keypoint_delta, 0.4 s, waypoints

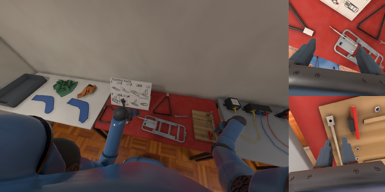R 629 834 271, -1 100 1, -97 -1 23, 24. L -87 649 340, 16 88 44, 97 -21 8, 94. Base. Camera 902, 0 78 62, 100 0 0

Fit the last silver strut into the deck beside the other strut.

R486541502534491489534505487 L500500500 B500500500
